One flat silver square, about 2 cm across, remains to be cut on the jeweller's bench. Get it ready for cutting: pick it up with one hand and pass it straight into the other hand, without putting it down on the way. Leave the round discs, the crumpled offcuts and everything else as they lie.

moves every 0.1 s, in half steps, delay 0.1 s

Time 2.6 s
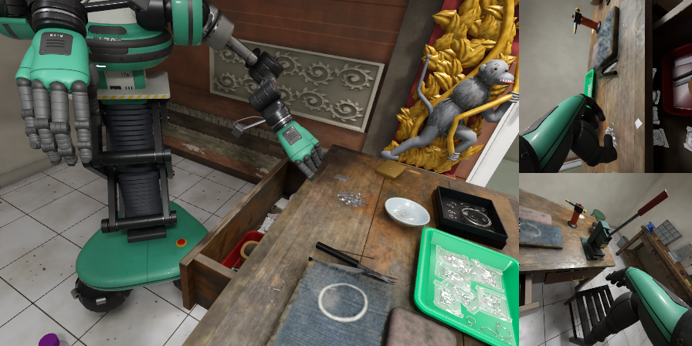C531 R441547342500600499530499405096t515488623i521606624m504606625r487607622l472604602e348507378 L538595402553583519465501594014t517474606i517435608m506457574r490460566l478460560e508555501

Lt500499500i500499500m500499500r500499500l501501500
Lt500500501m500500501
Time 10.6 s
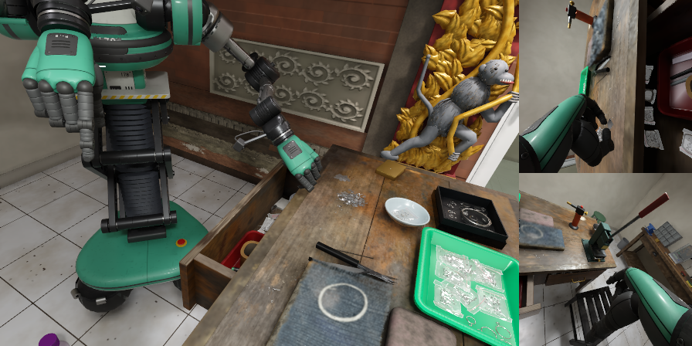C531 R445547344503600497533496406060t515493624i515593626m506543575r490540566l479539560e350508378 L539601401550585518466500594001t518466606i518443608m506456567r490458560l479460555e507558501

R576512539486482485500i500490500 L496444478498520522500
R582514541484480483500i500488500e536512505 L494440471497524524500
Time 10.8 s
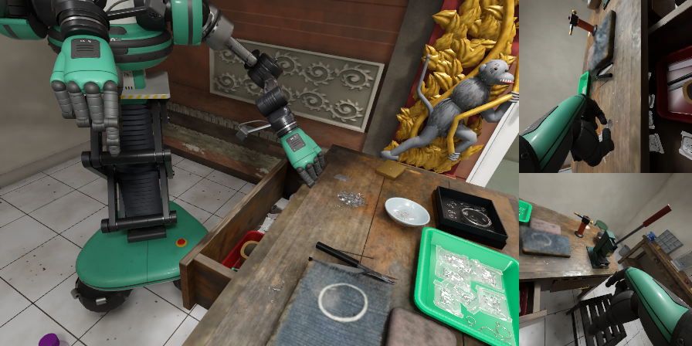C531 R453548348509599492539489408047t515504626i515587626m506543575r490540566l479539560e354510378 L539595399544589514473498596001t518466606i518443608m506456567r490458560l479460555e509554500

R580514539482480482500t500503498i500489500e538512505 L493442467496526526500
R577512536482480482500t500508499i500489500e536514507 L491444462496524528500
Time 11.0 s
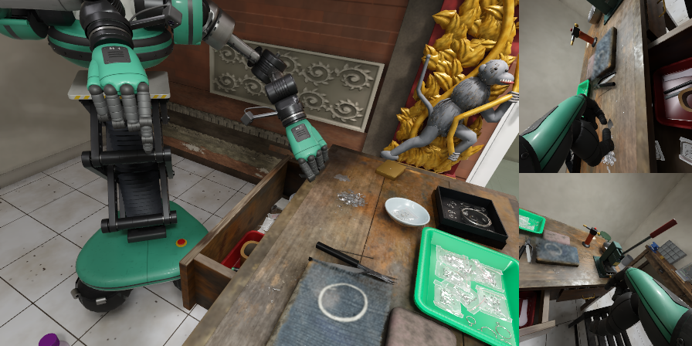C531 R463550352516598486545480413042t515505625i515579626m506543575r490540566l479539560e358511379 L538589395537593509483497598001t518466606i518443608m506456567r490458560l479460555e512551499

R574514533482480482500t500511500i500488500e536520507 L489448459496524528500
R572512530482480482500t500512500i500487500e535520508 L488452457496524526500
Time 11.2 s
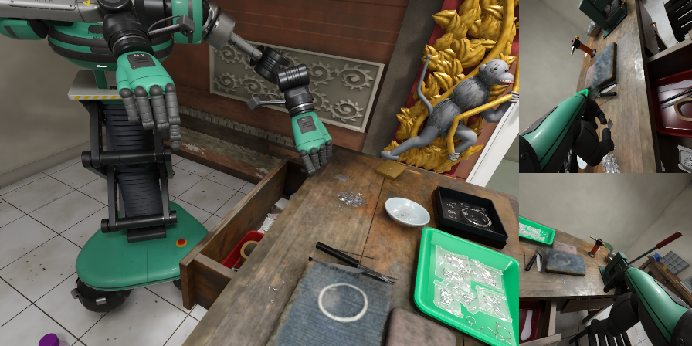C531 R471551355523595481549472418032t515511624i515572626m506543575r490540566l479539560e362513379 L536583391527596505492497600001t518466606i518443608m506456567r490458560l479460555e514549495

R571516528484480483500t500511500i500491500e534524510 L489458455496524526500
R570510525485480481500t500510500i500494500e530524511 L487460452494526525500
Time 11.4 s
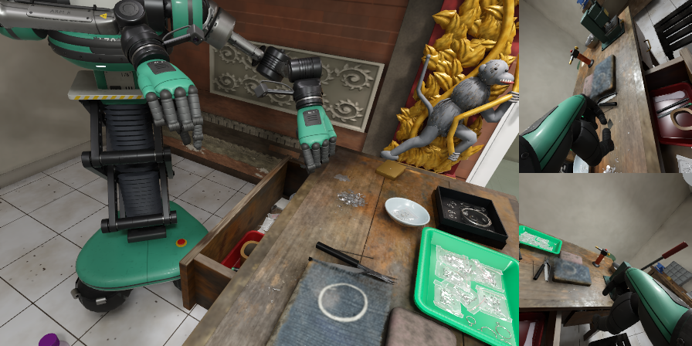C531 R479553358530593477554464424021t515518624i515565626m506543575r490540566l479539560e366515380 L535579386518598502501498600001t518466606i518443608m506456567r490458560l479460555e515548490

R568512525483480480500t500510500i500496500e532526512 L487466452496526526500
R565514521482480482500t500511500e534528512 L485470452496524526500
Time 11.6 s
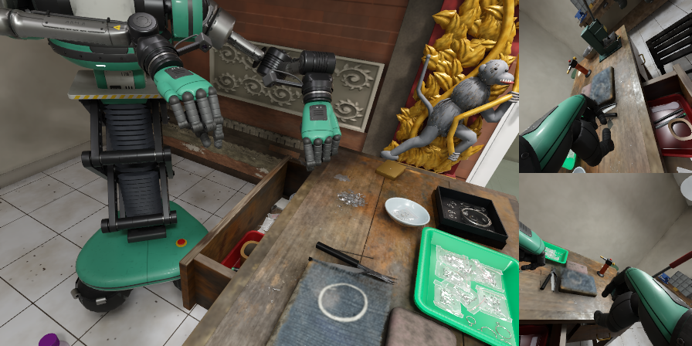C531 R487554361538589474556456430014t515524625i515563626m506543575r490540566l479539560e369518382 L533575381509600500511499599001t518466606i518443608m506456567r490458560l479460555e515549483

R564514517482480482500t500508498i501490497m500500499r500500499l500500499e531528514 L488472450496524526500
R561512514482480482500t500501500i500500499l500501500e528536517 L487476452496524526500
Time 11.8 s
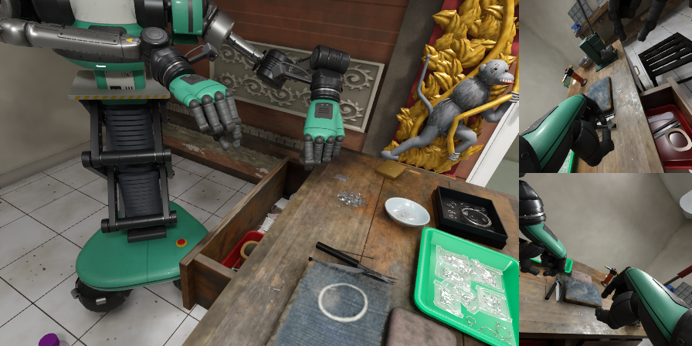C531 R494555362545585472559448438006t515530624i516559625m506543574r490540566l479539560e373520383 L531572375499600498520502598001t518466606i518443608m506456567r490458560l479460555e514549475

R559510513482480482500t500501500i500499500e527554521 L487478452496524526500
R557510511483480480500t501513496i502490496m500500498r500500498l500500499e526556525 L489482455496524526500
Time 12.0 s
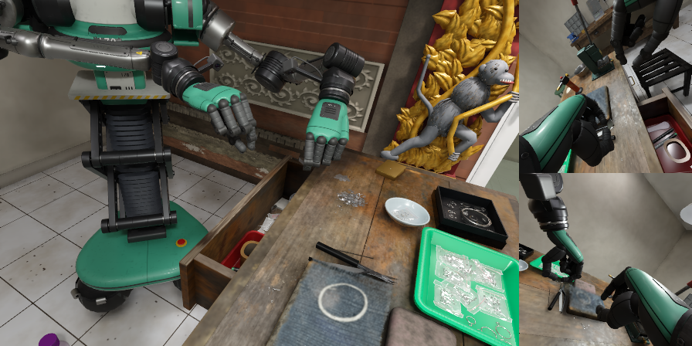C531 R501556364552580470560441446006t515530624i516559625m506543574r490540566l479539559e376525385 L530569370489599497528506596001t518466606i518443608m506456567r490458560l479460555e513548467

R555514506485480481500t502526490i504477489m500500497r500500497l500500497 L488488457497524524500
R549510502484482483500t499499501i499504501m500500501r500500501l500499500 L491490462496522522500
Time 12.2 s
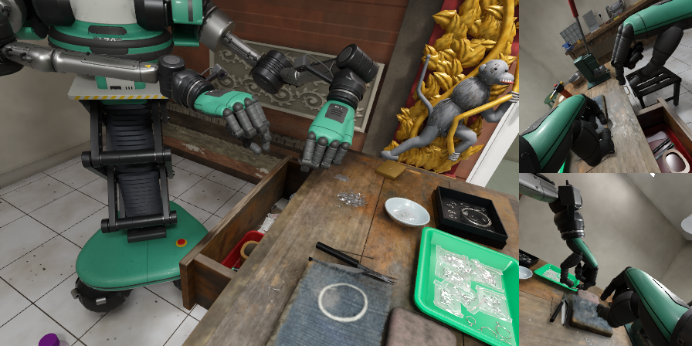C531 R508557365560574470559434454000t516540621i518550622m506543572r490540564l478539558e379530388 L528568366479598497536510593001t518466606i518443608m506456567r490458560l479460555e511546458

R541510502486484485500i497512504l500500501 L492496470498520520500t499497499
R531506501489488488500 L494496479499516516500i501504498r500500499l500500499
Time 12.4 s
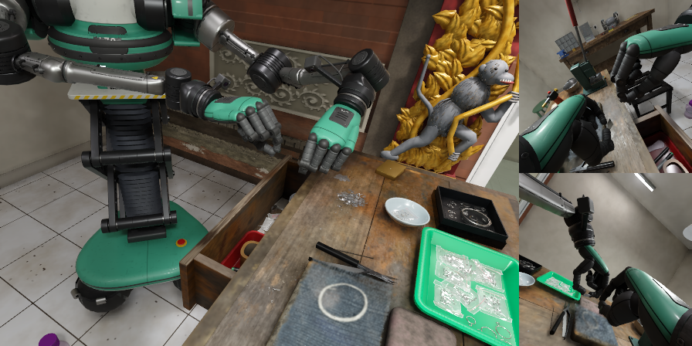C531 R513559365565570470559428462000t515536623i517557624m506543574r490540565l478539559e382534391 L527567362471596498542514590001t517466606i518443608m506456567r490458560l479460555e509543451

R521504500492492491500t500496501 L496498486499510510500m500500499
R511502499495496494500 L498500493498504506500i500503499
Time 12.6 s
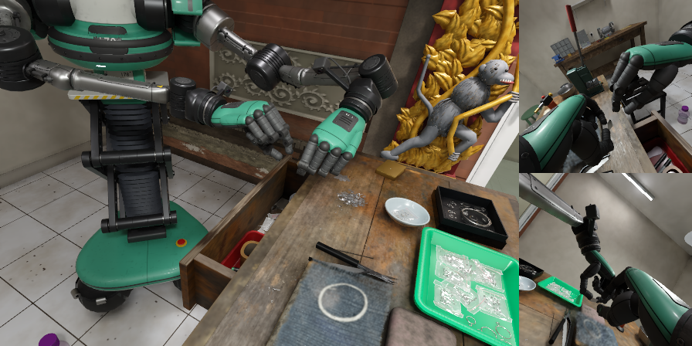C531 R515559365568567470558426466004t515533624i515561625m506544574r490540566l478539559e384537393 L526567361466594499545517588001t517466607i519443608m506456567r490458560l479460554e508540446

hold
Lm500500501
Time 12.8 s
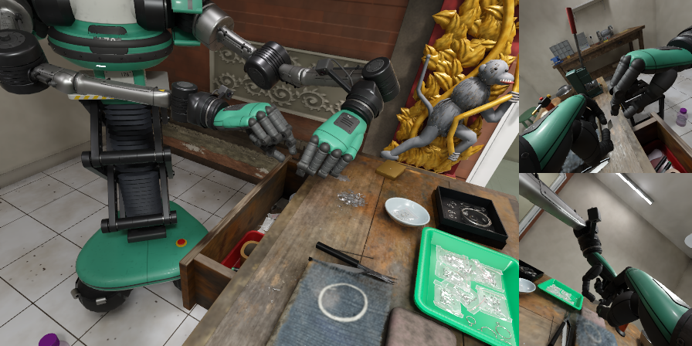C531 R516559365569566470557425467005t515532624i515561626m506544574r490540566l478539559e384538394 L526567360465594499545518587001t517466607i518443608m506456566r490458560l478460554e507540446

L500498500r500500501l500500501
hold
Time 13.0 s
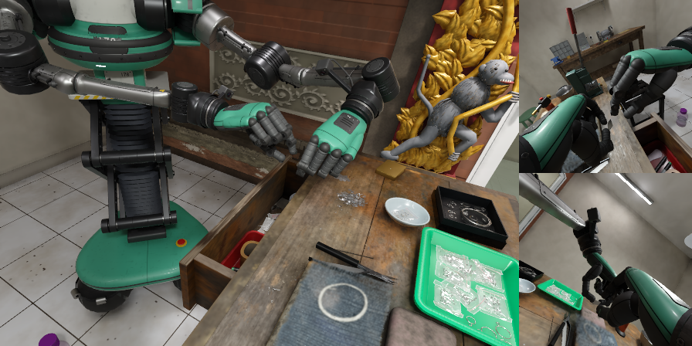C531 R516559365569566470557425467005t515532624i515561626m506544574r490540566l478539559e384538394 L526567360465594499545518587001t516466607i518443608m506456567r490458560l478460554e507540446

hold
hold
R508502494
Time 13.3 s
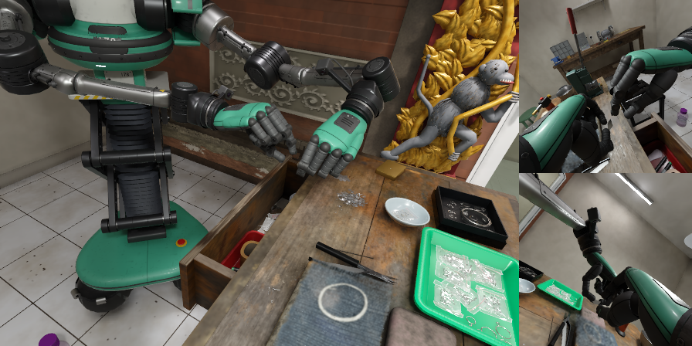C531 R516559365569566470557425467005t515532624i515561626m506544574r490540566l478539559e384538394 L526567360465594499545518587001t516466607i518443608m506456567r490458561l478460555e507539446

R517506486
R521510485
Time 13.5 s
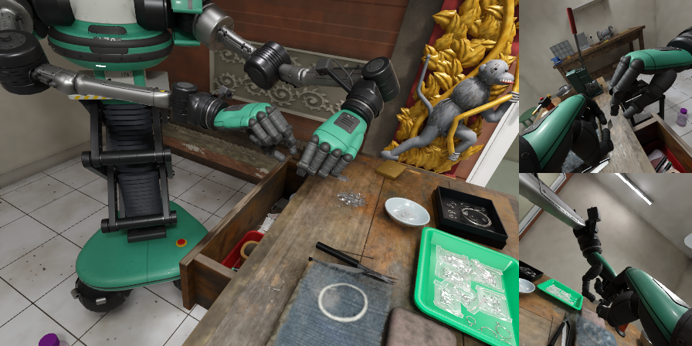C531 R517560364569566470557425467005t515532624i515561626m506544574r490540566l478539559e386538396 L526567360466594499545518587001t516466607i518443608m506456567r490458561l478460555e507540446

R520512489
R514510494
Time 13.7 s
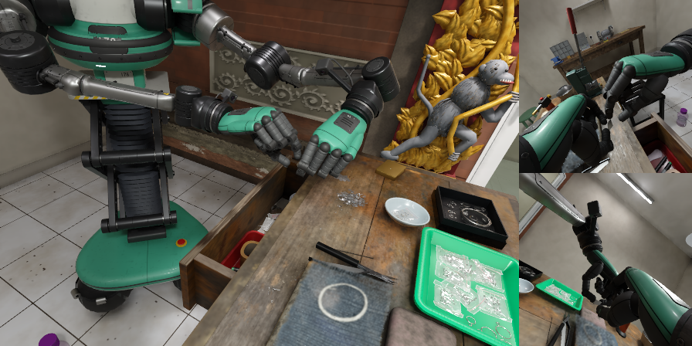C531 R519561362569566470557425467005t515532624i515561626m506544574r490540566l478539559e390539398 L526567360466594499545518587001t516466607i518443608m506456567r490458561l478460555e507540446

R507508496
hold
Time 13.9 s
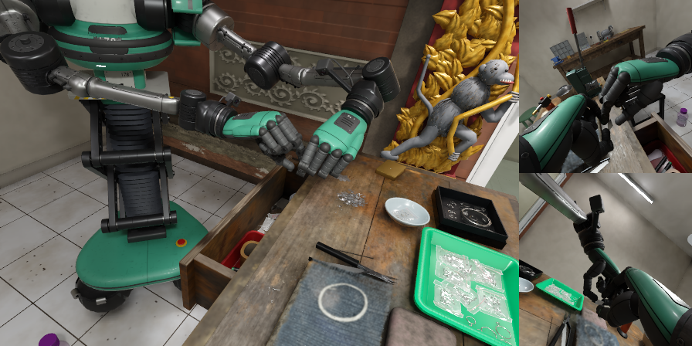C531 R521562362569566470557425467005t515532624i515561626m506544574r490540566l478539559e391539400 L526567360466594499545518587001t516466607i518443608m506456567r490458561l478460555e507540446

R500500500
hold
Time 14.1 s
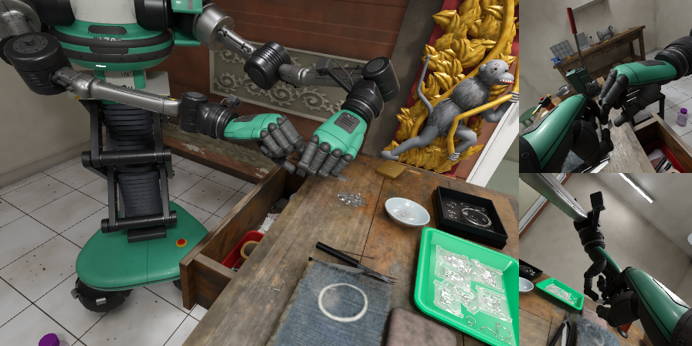C531 R521562361569566470557425467005t515532624i515561626m506544574r490540566l478539559e391539400 L526567360466594499545518587001t516466607i518443608m506456567r490458561l478460555e507540446

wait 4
R502500501
R502500499
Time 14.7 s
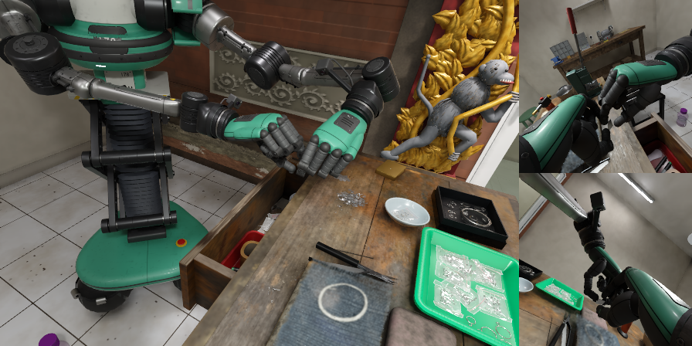C531 R521562361569566470557425467005t515532624i515561626m506544574r490540566l478539559e391539400 L526567360466594499545518587001t516466607i518443608m506456567r490458561l478460555e507540446

hold
R500498500
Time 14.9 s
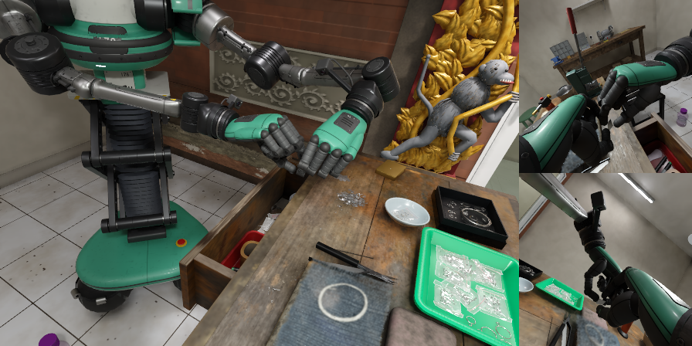C531 R521563361569566470557425467005t515532624i515561626m506544574r490540566l478539559e392539401 L526567360466594499545518587001t516466607i518443608m506456567r490458561l478460555e507540446

Rt500503500i500497500
Rt500505500i501495500
Rt500505500i501494500
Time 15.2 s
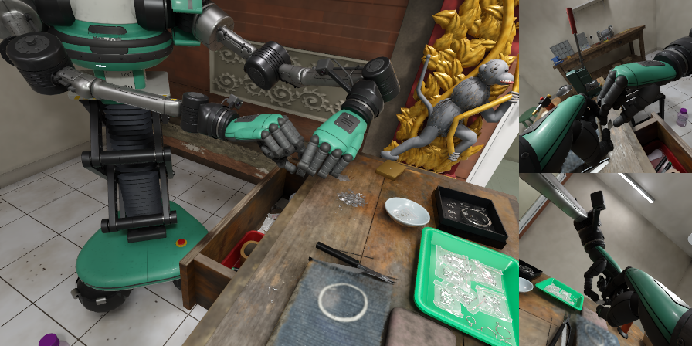C531 R521563361569566470557425467003t515533624i516560626m506544574r490540566l478539559e392539401 L526567360466594499545518587001t516466607i518443608m506456567r490458561l478460555e507540446

Rt500505500i501494500
Rt500504500i500494500
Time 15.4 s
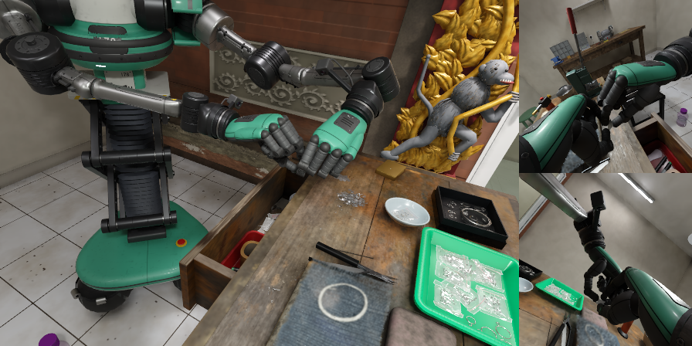C531 R521563361569566470557425467000t515537624i516556626m506543574r490540566l478539559e392539401 L526567360466594499545518587001t516466607i518443608m506456567r490458561l478460555e507540446

Rt500504500
Rt500504500 Lt502497498
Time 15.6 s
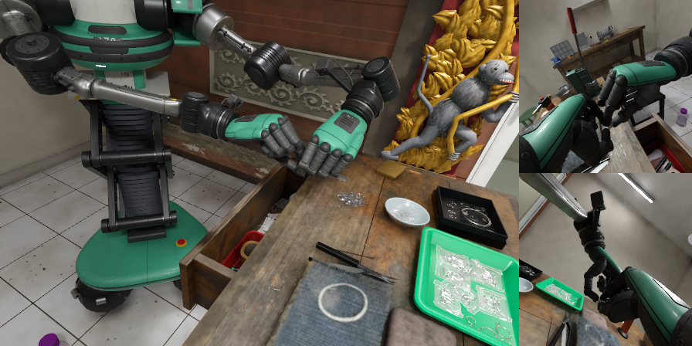C531 R521562361569566470557425467000t515539624i516553626m506543574r490540566l478539559e392539401 L526567360466594499545518587001t516465607i518443608m506456567r490458561l478460555e507540446

Rt500503499i501495499m500500499r500500499l501500500
Rt500505498i501493498m500500497r500500497l501500498
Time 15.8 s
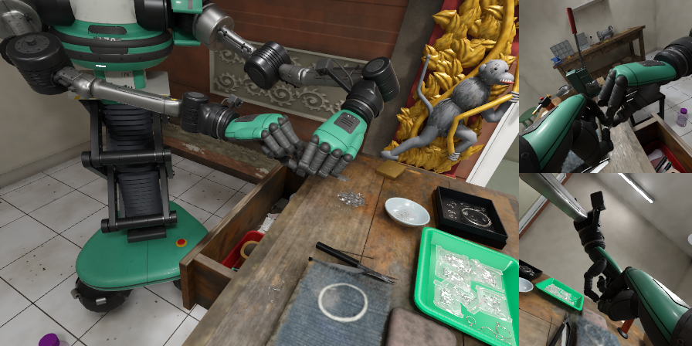C531 R521562361569566470557425467000t515540625i516553626m506543574r490540566l478539559e392539401 L526567360466594499545518587001t517466607i518443608m506456567r490458561l478460555e507540446

Rt501504498
Rt501508498i501493498m500500497r500500497l501500497 Lt500498500
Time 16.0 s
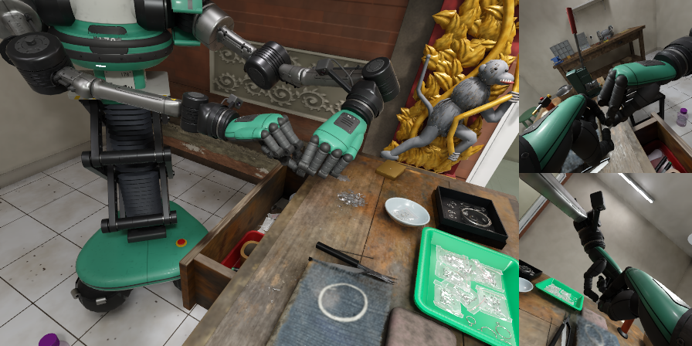C531 R521562361569566470557425467000t515540624i517551626m506544572r490540564l479539558e392539401 L526567360465594499545518587000t518464605i519444608m506456567r490458561l478460555e507540446

Rm500500497r500500497 Ll501500500
Rt501507498m500500497l500500498
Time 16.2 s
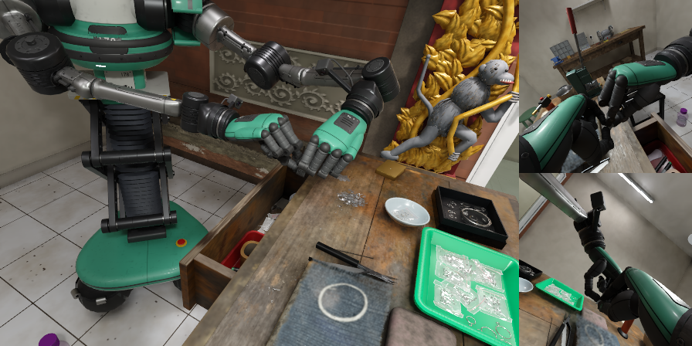C531 R521562361569566470557425467000t515540625i517551626m506544571r490540563l479539556e392539401 L526567360466594499545518587000t518463606i519444608m506456567r490458561l478460555e507540446

Lt500500499i500501500
Rm500500497r500501498l500501498 Lt500501499i500499500l499500500
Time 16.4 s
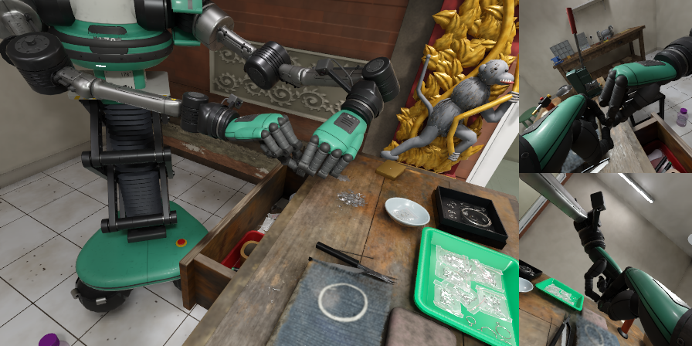C531 R521562361569566470557425467000t515540625i517551626m506544569r490540561l479539555e392539401 L526567360466594499545518587000t518463606i519444608m506456567r490458561l479460555e507540446

Lt500502500
Lt501503501i500498500
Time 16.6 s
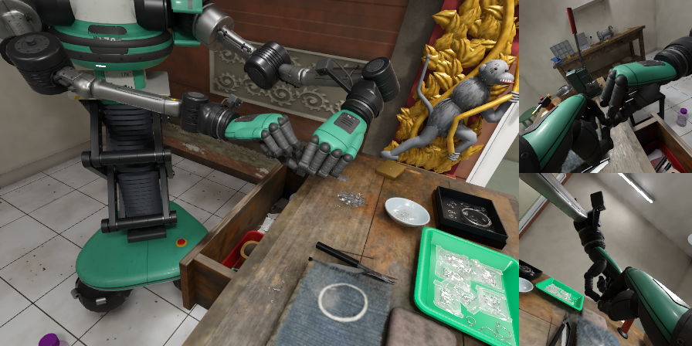C531 R521562361569566470557425467000t515540625i517551626m506544567r490540560l479540554e392539401 L526567360466594499545518587000t518464605i518443608m506456567r490458561l478460555e507540446

Lt501503500i500497499
Lt500504501i499496499
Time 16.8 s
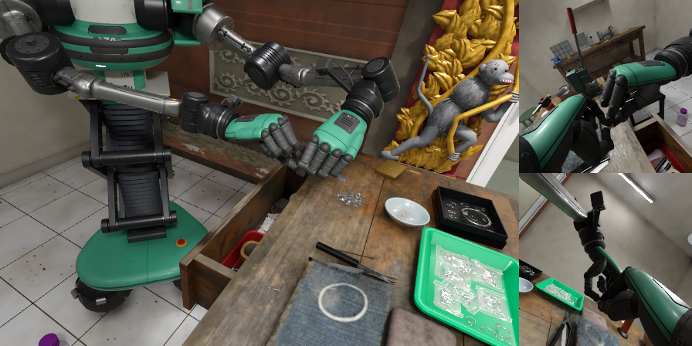C531 R521563361569566470557425467000t515540625i517551626m506544566r490541560l479540554e392539401 L526567360466594499545518587002t518466606i519442608m506456568r490458561l477460555e507540446

Lt499502500i499495500m500500502r500500502l501500501
Lt499502500r500501503l501500502
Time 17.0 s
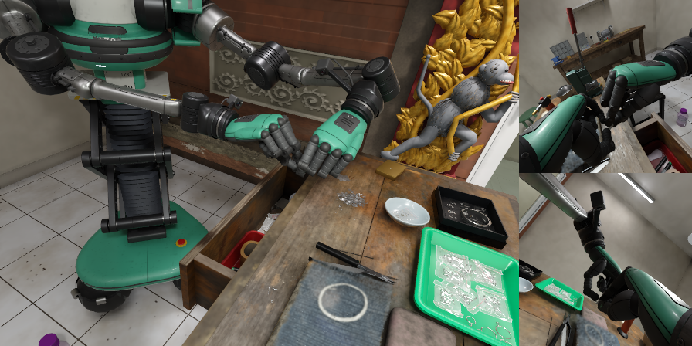C531 R521563361569566470557425467000t515540625i517551626m506544566r490541560l479540554e392539401 L526567360466594499545518587005t518468606i518440607m506456568r490458561l477460555e507540446

Lm500500505r500502503
Lt500502500i500498500r500501503l500500502
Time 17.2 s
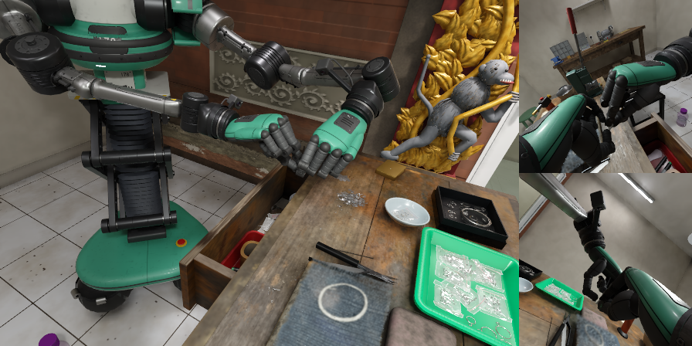C531 R521563361569566470557425467000t515540625i517551626m506544566r490541560l479540554e392539401 L526567360466594499545518587007t518468606i518437608m506456569r490459563l478460556e507540446

L515498498t499507501i499493500
L534494498t499512502i499488500m500500502r500500502l500500502
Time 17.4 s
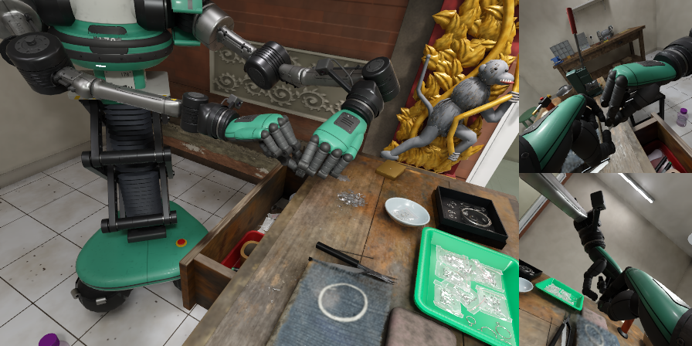C531 R521563361569566470557425467000t515540625i517551626m506544566r490541560l479540554e392539401 L527567360466594499545518587009t518470606i518436608m506457573r490460565l478460557e507538445

L551484511501502498500t498516504i498485504
L562476531t497516510i498485510
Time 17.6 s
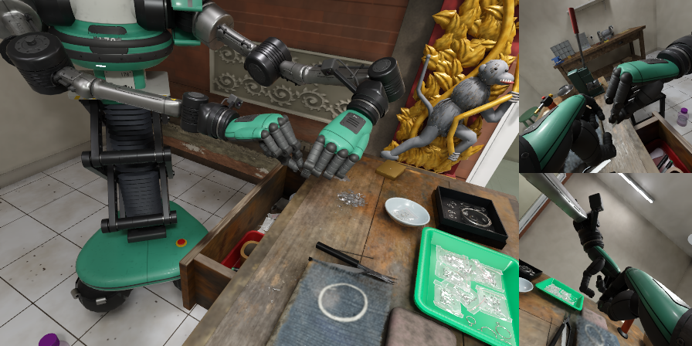C531 R521563361569566470557425467000t515540625i517551626m506544566r490541560l479540554e392539401 L531566360465594499545518587021t517478607i517427608m506457574r490460566l478460558e507532441

L562468550l501501501
L555466560t498506506
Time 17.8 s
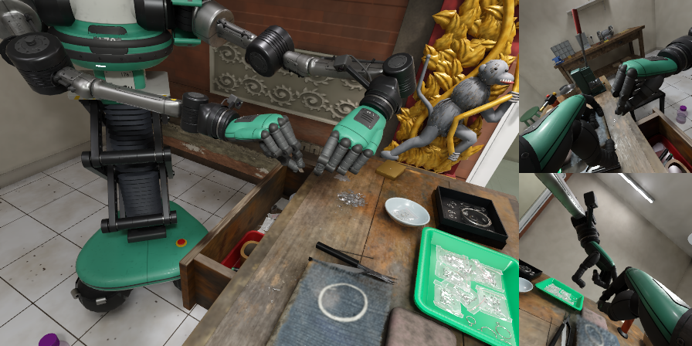C531 R521563361569566470557425467000t515540625i517551626m506544566r490541560l479540554e392539401 L538563364466594499546518587037t515488614i515417615m506457574r490460566l478460559e509525441

L547468560
L540472554t500501501
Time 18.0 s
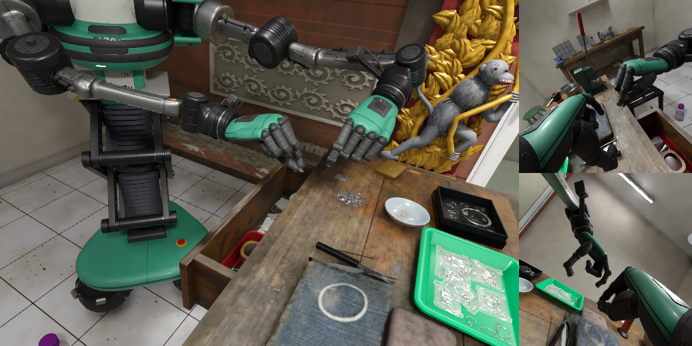C531 R521562361569566470557425467000t515540625i517551626m506544566r490541560l479540554e392539401 L544560371466594499546518587041t514492617i515415618m506457574r490460566l479461560e511524444

L529478542502500501500t501500500
L518484530
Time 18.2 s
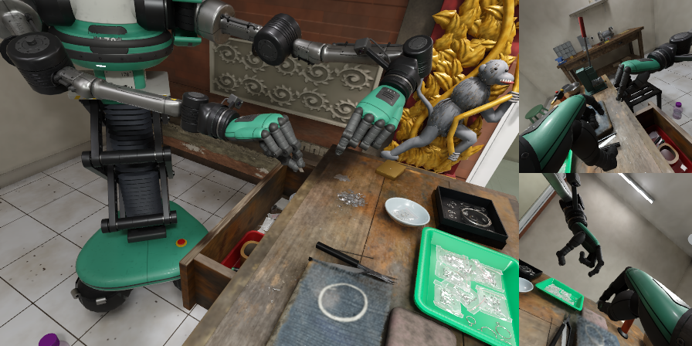C531 R521563361569566470557425467000t515540625i517551626m506544566r490541560l479540554e392539401 L548557376466594499546518587041t514492617i515415618m506457574r490460566l479461560e513522446

L509490517
hold
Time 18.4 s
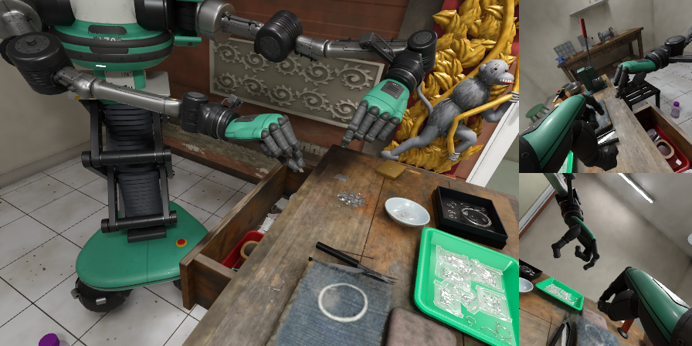C531 R521563361569566470557425467000t515540625i517551626m506544566r490541560l479540554e392539401 L549556379466594499546518587041t515492617i515415618m506457574r490460566l479461560e513521447

hold
hold
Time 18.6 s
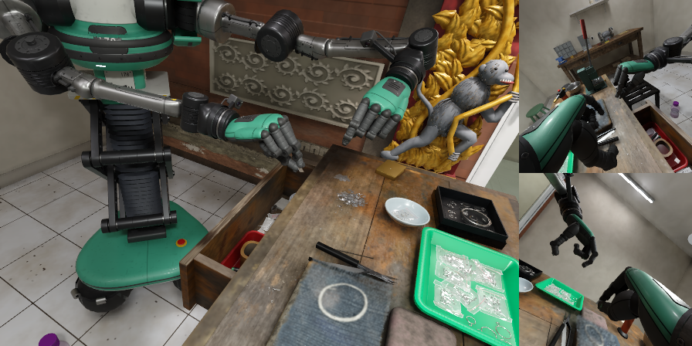C531 R521563361569566470557425467000t515540625i517551626m506544566r490541560l479540554e392539401 L550555379466594499546517587041t515492617i515415618m506457574r490460566l479461560e513521447

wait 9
Rt501506498i501494498
Rt501507497i501495498r500501499
Rt501506497i501496498
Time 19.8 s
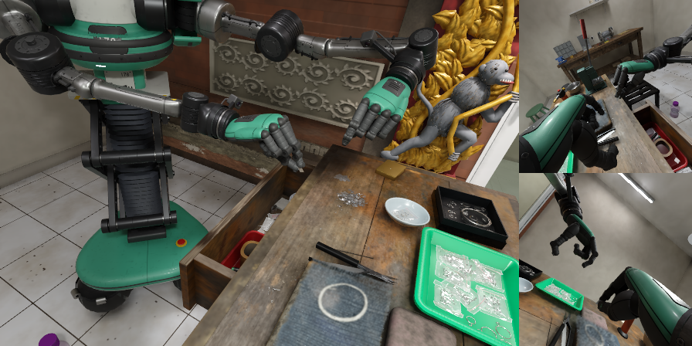C531 R521563361569566470557425467000t515540624i517551626m506544566r490541559l479540554e392539401 L550555379466594499546517587041t515492617i515415618m506457574r490460566l479461560e513521447

Ri501495498
Rt501506498
Rt501505498i501496498
Ri501494498
hold
Rt501505499
hold
Ri501495499
hold
hold
hold
Rt501506498
hold
hold
hold
hold
Rt501505498
Ri500496498
hold
hold
Ri500499500
hold
hold
hold
Ri501497499
hold
Ri501496498
hold
hold
hold
hold
hold
hold
hold
Rt501504499
hold
hold
hold
Rt502504498
hold
hold
Rt501504499
hold
hold
hold
hold
hold
hold
hold
hold
hold
hold
hold
hold
hold
hold
hold
hold
hold
hold
hold
hold
hold
hold
hold
hold
hold
Rt501503499
hold
hold
hold
hold
hold
hold
hold
hold
hold
hold
hold
Rt501504499
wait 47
Ri500495499
hold
Ri501495498
done
